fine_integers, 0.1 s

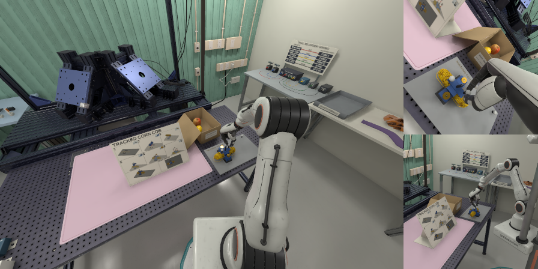R 656 -58 119, -11 -22 -97, 69 68 -23, 4, tips 21 47 176, 23 79 178, 9 65 89, -14 61 79, -31 59 72. Base. Camera 24 154 848, 71 -2 -71, -3 -100 0
65570,-5802,11942,-11820,-28646,3820,395,2143,4657,17621,2286,7906,17773,942,6459,8917,-1410,6110,7936,-3102,5895,7198,0,0,0

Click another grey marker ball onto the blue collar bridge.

65577,-5792,11880,-11833,-28661,3806,0,2353,7124,16816,2669,5637,16835,936,6450,8889,-1431,6150,7903,-3032,5865,7246,6,6,-1
